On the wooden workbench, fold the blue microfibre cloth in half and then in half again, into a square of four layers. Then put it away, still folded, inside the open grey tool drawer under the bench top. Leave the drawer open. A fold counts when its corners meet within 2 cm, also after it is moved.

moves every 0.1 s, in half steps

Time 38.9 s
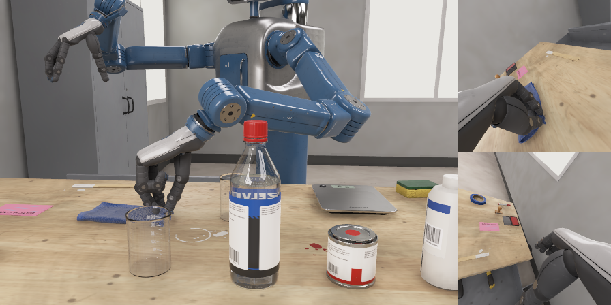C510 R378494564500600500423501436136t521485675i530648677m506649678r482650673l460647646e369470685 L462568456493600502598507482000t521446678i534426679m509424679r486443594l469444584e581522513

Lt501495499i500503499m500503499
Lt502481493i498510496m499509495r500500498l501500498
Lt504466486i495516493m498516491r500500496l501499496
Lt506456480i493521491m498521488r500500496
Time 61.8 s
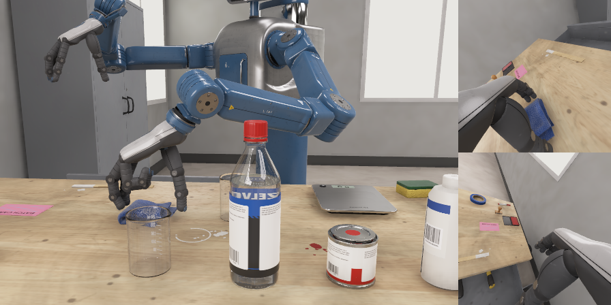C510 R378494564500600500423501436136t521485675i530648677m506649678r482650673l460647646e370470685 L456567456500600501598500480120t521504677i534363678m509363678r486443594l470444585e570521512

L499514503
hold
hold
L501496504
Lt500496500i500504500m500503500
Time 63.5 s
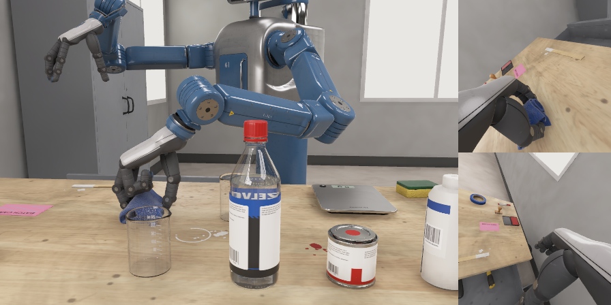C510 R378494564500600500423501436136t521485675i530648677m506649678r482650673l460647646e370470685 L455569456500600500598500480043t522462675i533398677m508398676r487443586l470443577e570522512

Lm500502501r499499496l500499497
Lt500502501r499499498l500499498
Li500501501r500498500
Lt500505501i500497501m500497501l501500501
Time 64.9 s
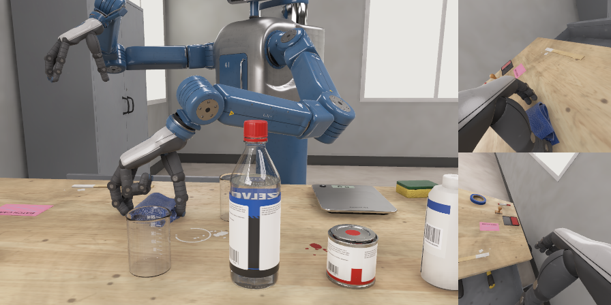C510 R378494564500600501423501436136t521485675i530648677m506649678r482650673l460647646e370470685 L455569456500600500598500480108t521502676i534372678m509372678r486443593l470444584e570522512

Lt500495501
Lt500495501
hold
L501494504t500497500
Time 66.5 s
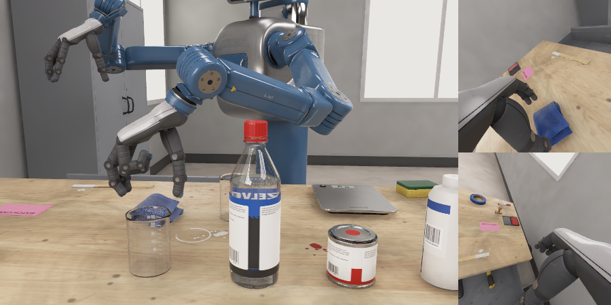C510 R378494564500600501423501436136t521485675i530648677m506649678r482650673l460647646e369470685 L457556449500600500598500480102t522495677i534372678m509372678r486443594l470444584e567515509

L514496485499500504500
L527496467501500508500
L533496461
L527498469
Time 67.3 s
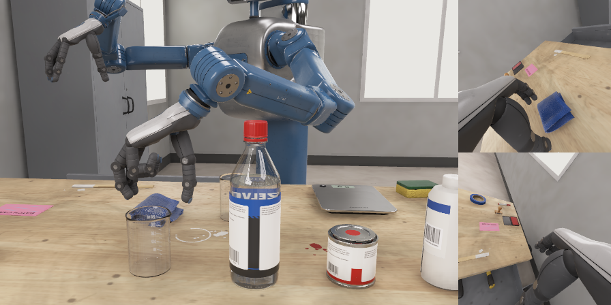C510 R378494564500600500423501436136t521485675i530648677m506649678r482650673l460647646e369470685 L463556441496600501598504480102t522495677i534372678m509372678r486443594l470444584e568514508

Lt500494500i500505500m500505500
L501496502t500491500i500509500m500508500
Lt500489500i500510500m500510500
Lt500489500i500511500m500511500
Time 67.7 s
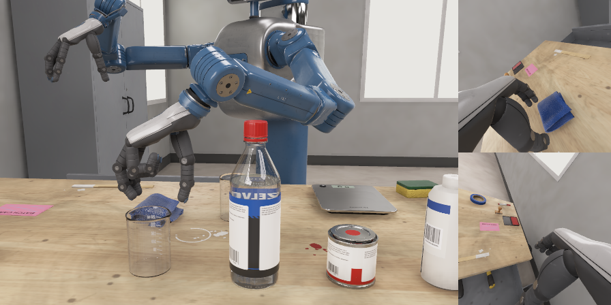C510 R378494564500600501423501436136t521485675i530648677m506649678r482650673l460647646e370470685 L463556440497600501598504480085t522487677i534381678m509380678r486443594l470444584e568514508

Lt500489500i500511500m500511500
Lt499490500i500511500m500511500
Lt499491500i500511500m500511500
Lt500491500i500511500m500511500
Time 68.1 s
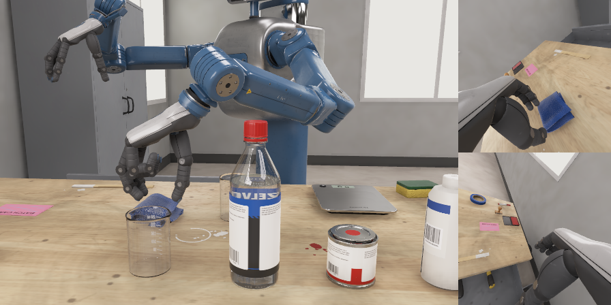C510 R378494564500600500423501436136t521485675i530648677m506649678r482650673l460647646e369470685 L463556440497600501598504480055t521473677i534396678m509396678r486443594l470444584e568514508

Lt500491500i500510500m500506500
Lt500491500i500505500m500506500
Lt500497500i500503500m500504500
Lt500497500
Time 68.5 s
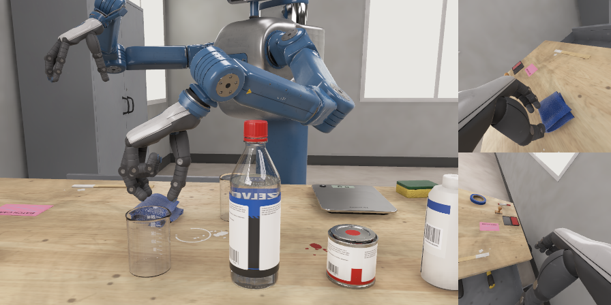C510 R378494564500600500423501436136t521485675i530648677m506649678r482650673l460647646e369470685 L463556440497600501598504480039t521464677i534404678m508404678r486443594l470444584e568514508

Lt500494499i499505500m500504499r500500499l501500499
Lt500499500i500501500m500501500r499500500l501500500
Lt500499500
Lt500502500
Li500499500
hold
L504498505501500502500
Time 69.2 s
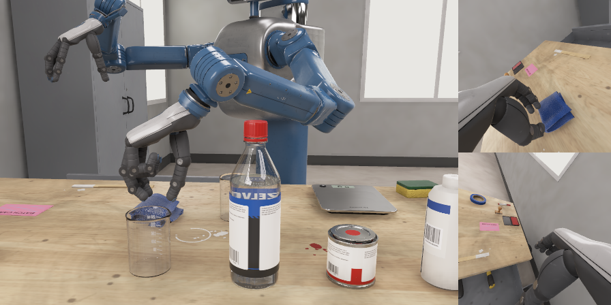C510 R378494564500600500423501436136t521485675i530648677m506649678r482650673l460647646e369470685 L463556440497600501598504480036t521462676i534405678m508405678r485443594l470444584e568514508

L512506509499500504500
L520514510500500506500e521510505
L523524511501500508500
L518528510503500508500
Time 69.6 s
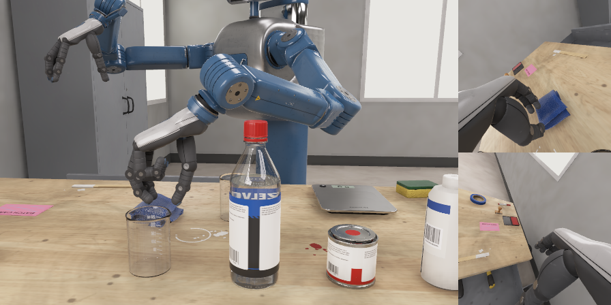C510 R378494564500600500423501436136t521485675i530648677m506649678r482650673l460647646e369470685 L466559442492600501598508480036t521463676i534405678m508405678r485443594l470444584e574516509

L512532509502500506500
L503528508
L499520504
R499498504 L499514504
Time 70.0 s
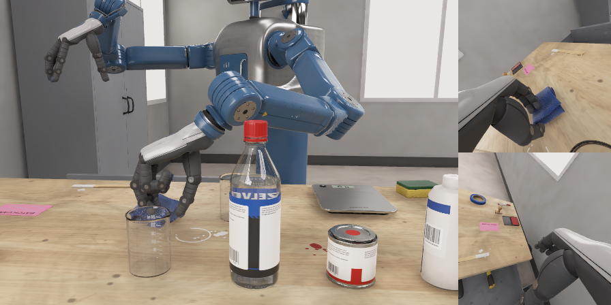C510 R378494564500600500423501436136t521485675i530648677m506649678r482650673l460647646e370470685 L467565443490599502597510480036t521463676i534405678m508405678r485443594l470444584e575519511

hold
hold
hold
Lt500497500i500504500m500504500
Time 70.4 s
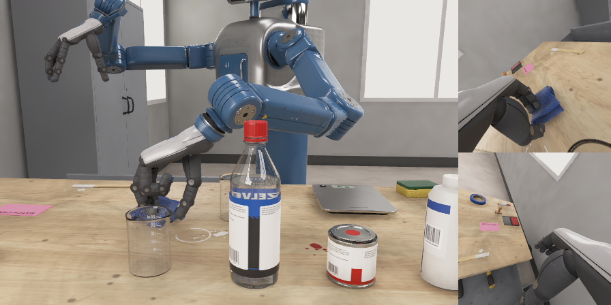C510 R378494564500600500423501436136t521485675i530648677m506649678r482650673l460647646e369470685 L467566443490599502597510480036t521463676i534405678m508405678r485443594l470444584e575520511

Lt500496500i500505500m500505500
Li500505500m500506500
Lt500497501i500506500m500506500
Lt500497501i500506500m500506500
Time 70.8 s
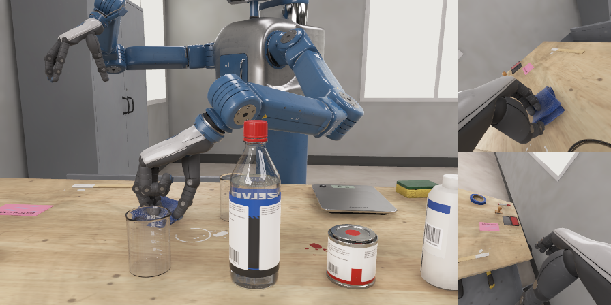C510 R378494564500600501423501436136t521485675i530648677m506649678r482650673l460647646e369470685 L467566443490599502597510480025t521458677i534412678m508413678r485443594l470444584e575520511

Lt500496500i500506500m500506500
Lt500494500i500506500m500506500
Lt500494500i500506500m500506500
Lt500495500i500506500m500506500
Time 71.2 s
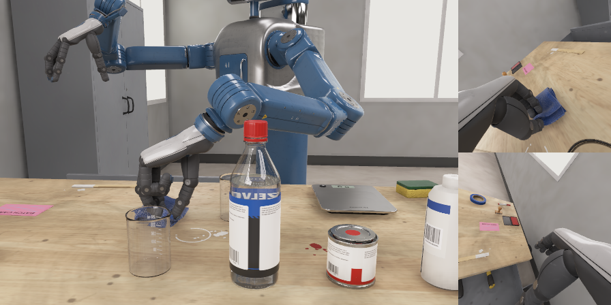C510 R378494564500600500423501436136t521485675i530648677m506649678r482650673l460647646e370470685 L467566443490599502597510480011t522452677i534419679m508420679r485443594l470444584e575520511

Lt500494499i500507499m500506499
Lt500494499i500507499m500506499
Lt500494500i500507500m500506500
Lm500505500
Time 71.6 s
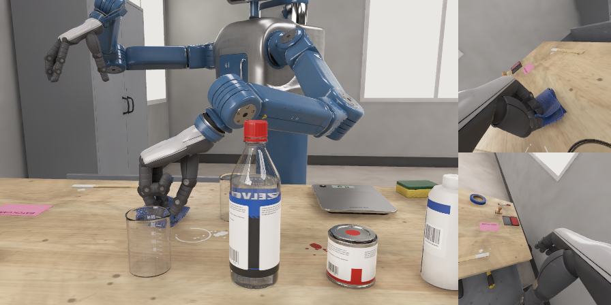C510 R378494564500600500423501436136t521485675i530648677m506649678r482650673l460647646e370470685 L467566443490599502597510480000t522448677i534426679m509426679r485443594l470444584e575520511

Lt500495500i499506499m500505499
Lt500492499
Lt500489497i498506498m500506497r500500499
Lt502474490i496514495m499513493r500500496l500500497
Lt504460482i494521491m498520488
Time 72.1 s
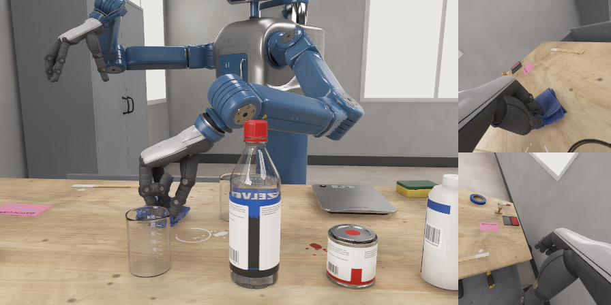C510 R378494564500600500423501436136t521485675i530648677m506649678r482650673l460647646e370470685 L467566443490599502597510480000t521447678i534428679m509427679r486443593l470444584e575519511

Lt505456479i493522490m497522487r500500496l501499496
Lr500500496l501499496
Lt505457480i490517492r500499496
Lr500499496l501499497
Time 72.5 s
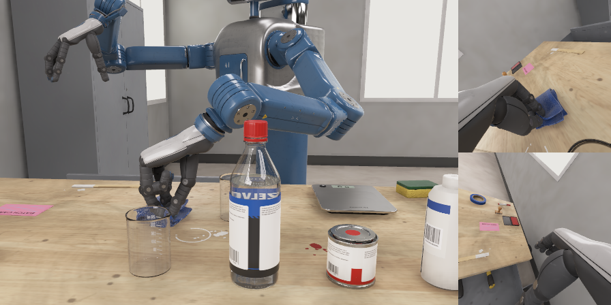C510 R378494564500600500423501436136t521485675i530648677m506649678r482650673l460647646e370470685 L467566443490599502597510480000t521445677i537431678m510427679r486443587l470443579e575519511

Lr500499496l500499497
Li494521491r500499496l500499497
Lr500499496l500499497
L497482503499500496500r500499497l500499497
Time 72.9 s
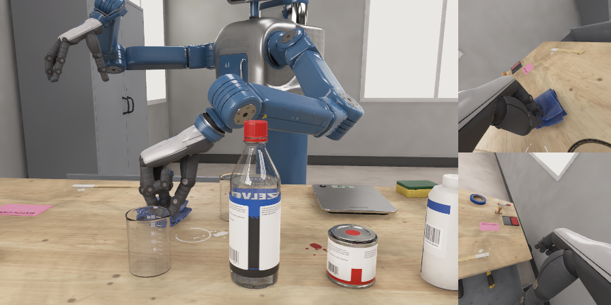C510 R378494564500600500423501436136t521485675i530648677m506649678r482650673l460647646e370470685 L467566443490599502597510480000t520445677i532430678m510427679r486442583l469442575e575519511

L491462505499500490500r500498497
L481446507497500486500
L474444509496500482500r499498499l500500499
L465450510495500480500r499498499
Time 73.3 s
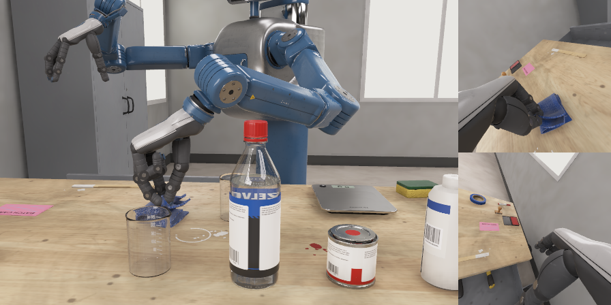C510 R378494564500600501423501436136t521485675i530648677m506649678r482650673l460647646e369470685 L464558443499600501598501480000t520445677i533430678m510427679r486440580l469441573e570514508

L459456510495500479500
L457466511495500480500
L463474511497500484500
L478484510497500491500
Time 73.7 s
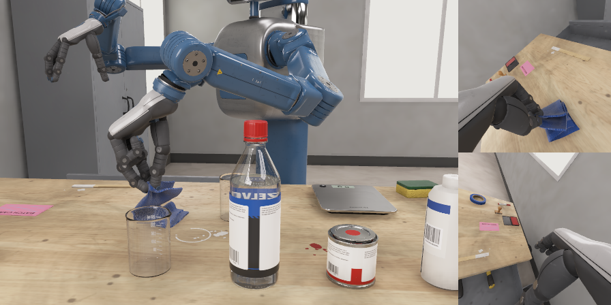C510 R377494564500600501423501436136t521485675i530648677m506649678r482650673l460647646e369470685 L456551444513599498597487480000t520445677i533430678m510427679r485439579l468441572e558508506

hold
hold
hold
R501498504
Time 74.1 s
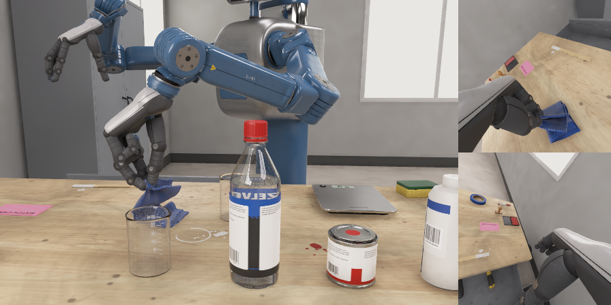C510 R378494564500600501423501436136t521485675i530648677m506649678r482650673l460647646e370470685 L456550445515599497597485480000t520445677i533430678m510427679r485439579l468441572e557508506

hold
hold
L499498504
hold
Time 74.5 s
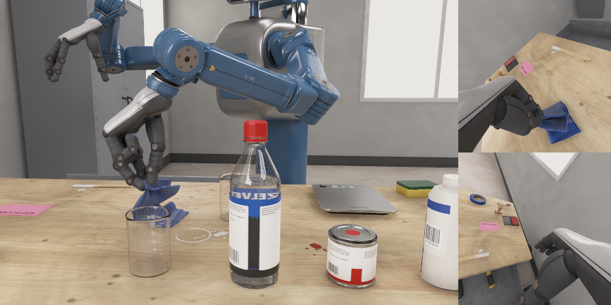C510 R378494564500600500423501436136t521485675i530648677m506649678r482650673l460647646e370470685 L455550445514599497597485480000t520445677i533430678m510427679r485439579l468441572e557508506

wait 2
R499498504
hold
L493494505499500498500
L473484507499500492500
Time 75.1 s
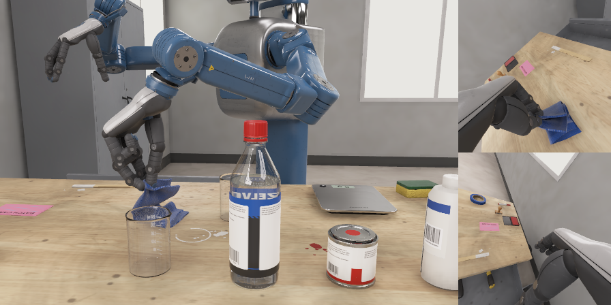C510 R378494564500600501423501436136t521485675i530648677m506649678r482650673l460647646e369470685 L454550445515599497597484480000t520445677i533430678m510427679r485439579l468441572e556508506

L451478511497500486500
L433478515495500480500
L427490517495500479500
L427506517495500480500
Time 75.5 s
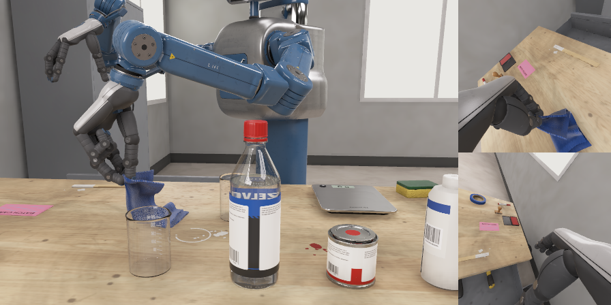C510 R377494564500600501423501436136t521485675i530648677m506649678r482650673l460647646e370470685 L443548447527596496594473480000t520445677i533430678m510427679r485439579l468441572e539502506

L434522517495500485500
L444534515493500487500
R503496503 L454540514495500491500
L465538510496500495500
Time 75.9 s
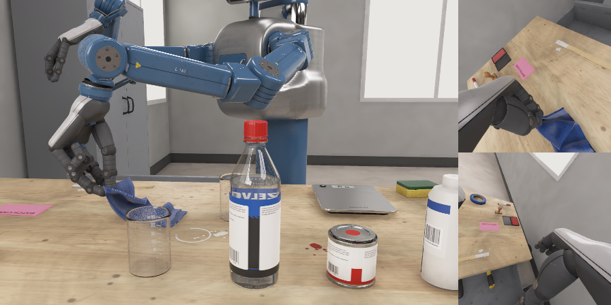C510 R378494564500600501423501436136t521485675i530648677m506649678r482650673l460647646e370470685 L431555449537593494591463481000t520445677i533430678m510427679r485439579l468441572e522498510

L475528509497500497500
L489514506
hold
hold
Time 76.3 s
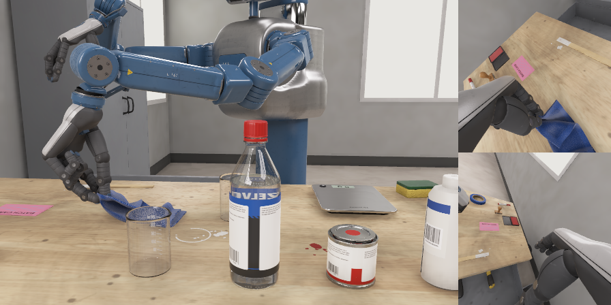C510 R378494564500600500423501436136t521485675i530648677m506649678r482650673l460647646e370470685 L428558450538592493590461481000t520445677i533430678m510427679r485439579l468441572e518498512

hold
hold
hold
hold
L505496502
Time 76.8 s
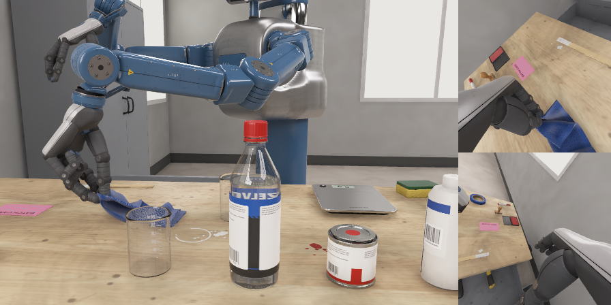C510 R378494564500600500423501436136t521485675i530648677m506649678r482650673l460647646e370470685 L428559449538592493590461482000t520445677i533430678m510427679r485439579l468441572e518498512

hold
hold
hold
hold
hold
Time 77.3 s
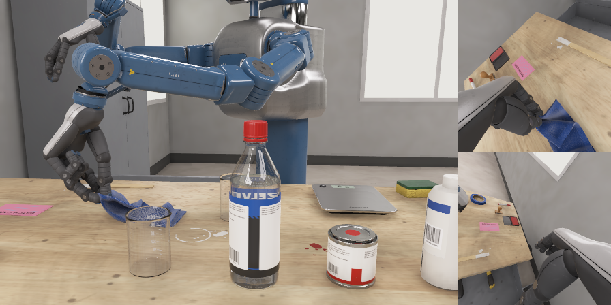C510 R378494564500600501423501436136t521485675i530648677m506649678r482650673l460647646e370470685 L429558449538592493590461482000t520445677i533430678m510427679r485439579l468441572e518498512

L490510508501500502500
L481522511499500504500
L481528511500500506500
L486522509500500506500
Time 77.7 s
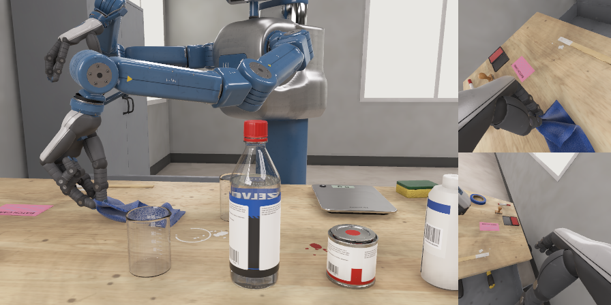C510 R378494564500600500423501436136t521485675i530648677m506649678r482650673l460647646e370470685 L426563450536593493591464481000t520445677i533430678m510427679r485439579l468441572e516500513

L494514506
L498506505t506458481i495520491
L499500504499500503500t505471488i498508497m497512492r500501502l501501502
Lt503496496i501492499m499493497r500502506l501502504
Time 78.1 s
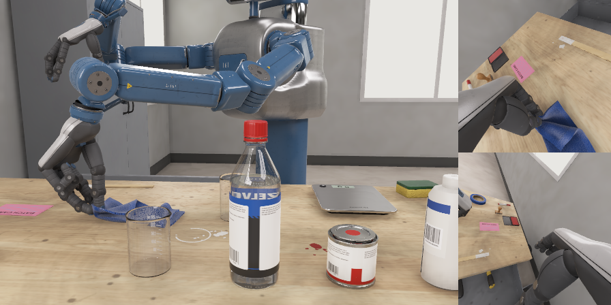C510 R378494564500600500423501436136t521485675i530648677m506649678r482650673l460647646e370470685 L424565450534594493592465481000t519445677i531430678m510428679r485439579l468441572e516501514

Lt502513500i502482500m500480500r501505510l501503510
Lt502518500i501479500m501480500r500503511l501502506
Lt501520502i501480500m500484501
Lt500508501i501492500m500495500r500500503l501500502
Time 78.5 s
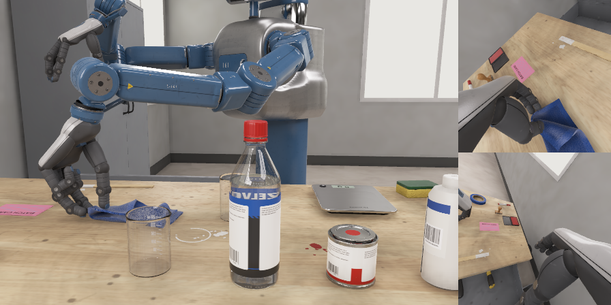C510 R378494564500600500423501436136t521485675i530648677m506649678r482650673l460647646e370470685 L424565451533594493592466481032t521460676i533407678m509406678r486443592l469444581e516501514

Lt500501500i500499500m500501500r500500502
L502496506501500502500t500498500m500502500l500500502
L498494507503500514500l500500502
L493492509505500528500
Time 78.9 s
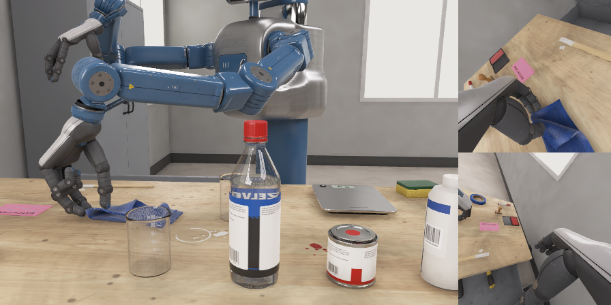C510 R378494564500600500423501436136t521485675i530648677m506649678r482650673l460647646e370470685 L423565451530595494593469481033t521461677i534406678m509406678r486443594l469444583e518503514

L487492511507500533500l501500502e537528498
L481490513507500532500
L480480515505500520500
L484472516
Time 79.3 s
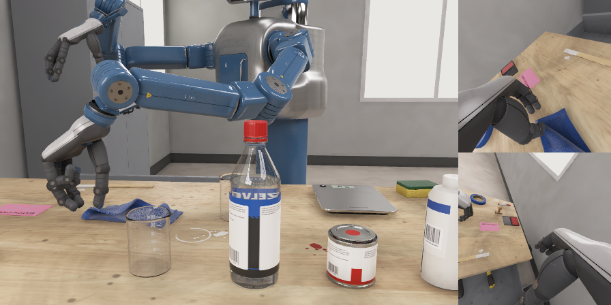C510 R378494564500600500423501436136t521485675i530648677m506649678r482650673l460647646e370470685 L419564453511599498597489480033t522461677i534406678m509406678r486443594l470444585e527508513

L500462517
L522462515
L539470510
L542482506
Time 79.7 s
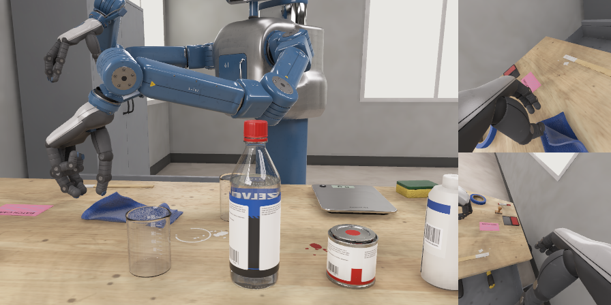C510 R378494564501600500423501436136t521485675i530648677m506649678r482650673l460647646e369470685 L422557456510599498597490480033t521461677i534406678m509406678r486443594l470444585e532509511

L527492505
L510496503
hold
L499496503500500500500
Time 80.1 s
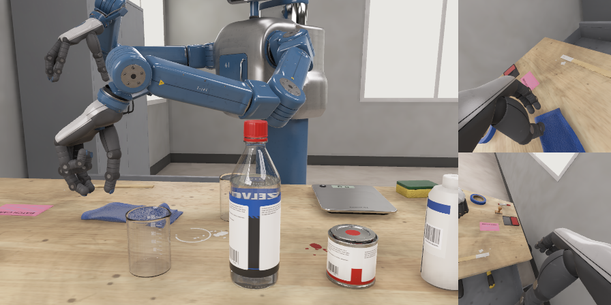C510 R378494564500600501423501436136t521485675i530648677m506649678r482650673l460647646e370470685 L425556456510600498597490480033t521461677i534406678m509406678r486443594l470444585e535510510

L501496504
hold
hold
hold
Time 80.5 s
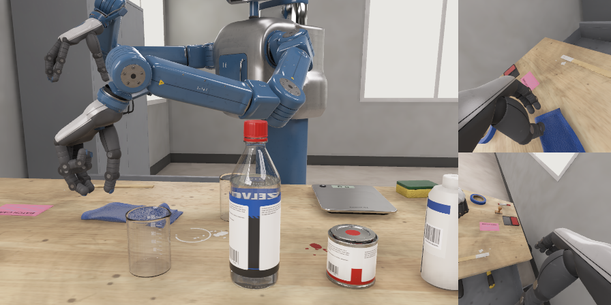C510 R378494564500600500423501436136t521485675i530648677m506649678r482650673l460647646e370470685 L425556456510600498597490480033t521461677i534406678m509406678r486443594l470444585e536510510

L525498504501500502500
L549500506500502506500
L578502505501502508500
L591502506503504509500
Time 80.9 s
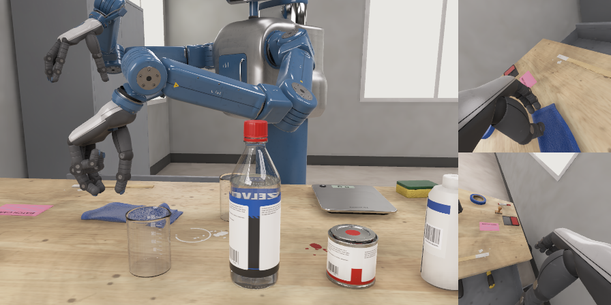C510 R377494564501600500423501436136t521485675i530648677m506649678r482650673l460647646e369470685 L431557456507600498598493479033t521461677i534406678m509406678r486443594l470444585e546514510

L601504505503504509500
L601508505503504509500
L595512505505504509500
L582518505505504509500
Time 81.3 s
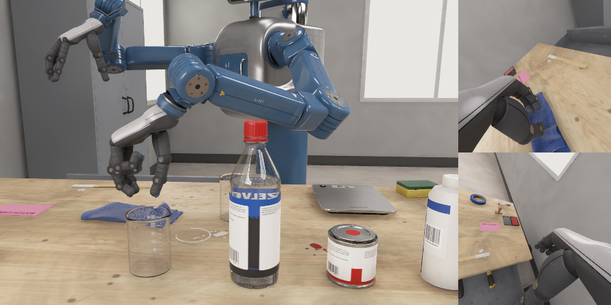C510 R378494564500600500423501436136t521485675i530648677m506649678r482650673l460647646e370470685 L453559457499600499597501476033t521461677i534406678m509406678r486443594l470444585e568519511

L557532506505502507500
L533542503504500505500e522514509
L512542504
L504532501
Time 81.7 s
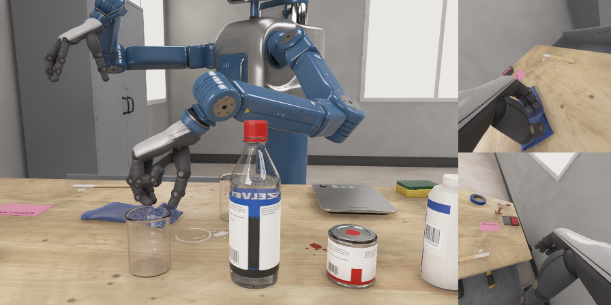C510 R378494564500600500423501436136t521485675i530648677m506649678r482650673l460647646e370470685 L461566457494600501597506475033t521461677i534406678m509406678r486443594l470444585e577522513

L499516504
hold
L501502504
hold
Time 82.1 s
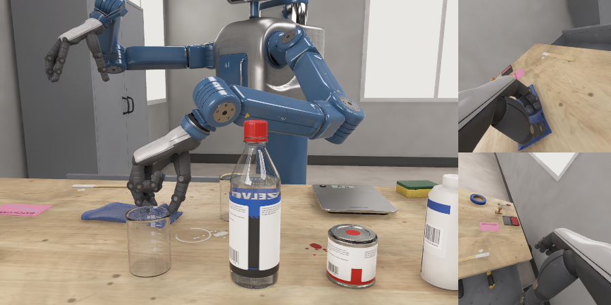C510 R378494564500600500423501436136t521485675i530648677m506649678r482650673l460647646e370470685 L461568457494600502597506475033t521460676i534406678m509406678r486443594l470444585e577523513

L501498502
hold
hold
L501498504
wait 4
Lt499500500
Lt499502500i500498500m500498500
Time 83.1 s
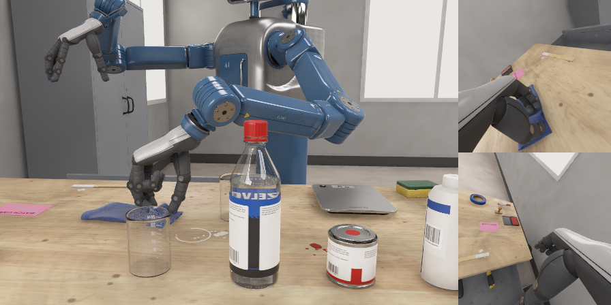C510 R378494564500600500423501436136t521485675i530648677m506649678r482650673l460647646e370470685 L461568457495600502597506475033t521460676i534406678m509406678r486443594l470444585e577522513

Lt499507500i500495500m500495500
L501502504t500512500i500492500m500491500
Lt500513500i500492500
Lt500512501i500494500
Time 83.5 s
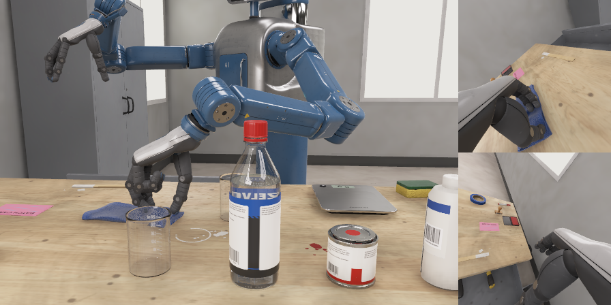C510 R378494564500600500423501436136t521485675i530648677m506649678r482650673l460647646e370470685 L461568457495600502597506475047t521467676i533399678m509399678r486443594l470444585e577523513

Lt500510501i500496500m500498500
Lt501507501
Li500499500
Li500501500
Lt501502500
Lt501494499i500503499m500503499r500499498l500500498
